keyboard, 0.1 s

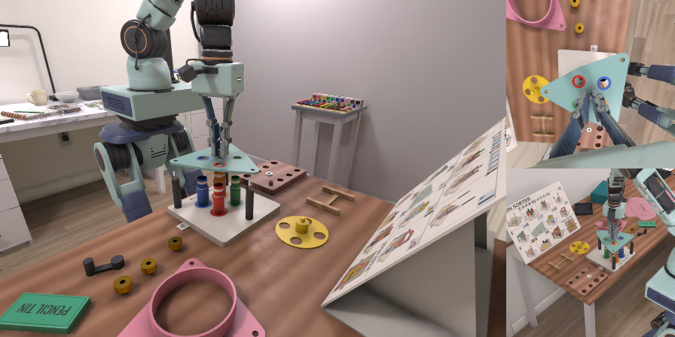R -71 214 597, 0 100 0, -93 0 37, 9. Base. Camera 1153, 1 40 91, 100 -2 0

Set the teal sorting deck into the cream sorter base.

> a1 f4 x9
